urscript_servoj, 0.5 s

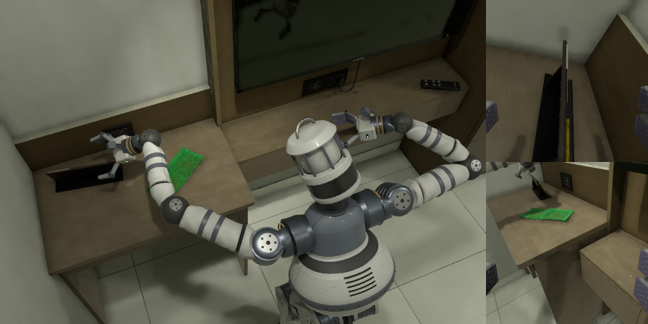R joints 154 93 81 139 127 43 -7, 344 -153 221, 46 81 -36, 84 -53 -13, 120. L joints 128 53 81 59 36 79 103, 584 625 159, 32 82 -46, 91 -14 38, 120. Torso joints 366. Camera -494 500 1462, 55 -21 -81, -37 -93 -1
servoj([2.6843, 1.6239, 1.4149, 2.4179, 2.2218, 0.7570, -0.1185]) # right
rq_move(0) # right
servoj([2.2385, 0.9232, 1.4111, 1.0338, 0.6265, 1.3840, 1.7927]) # left
rq_move(1) # left
set_torso([0.366])

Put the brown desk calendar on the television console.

servoj([2.6844, 1.6241, 1.4148, 2.4176, 2.2233, 0.7573, -0.1199]) # right
servoj([2.1770, 0.8894, 1.4001, 0.9213, 0.6288, 1.2849, 1.7987]) # left
rq_move(86) # left
